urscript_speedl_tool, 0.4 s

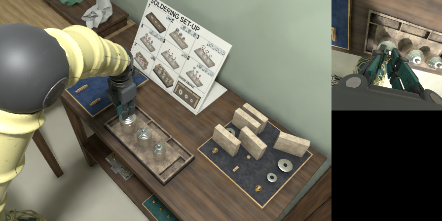R -132 844 645, 0 100 0, 67 0 -74, 14. Camera 977, 0 79 61, 100 0 0

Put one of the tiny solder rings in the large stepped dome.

speedl(in_tool([0.002, 0.002, 0.011, 0.00, 0.00, 0.00]), a=5)
rq_move(227)
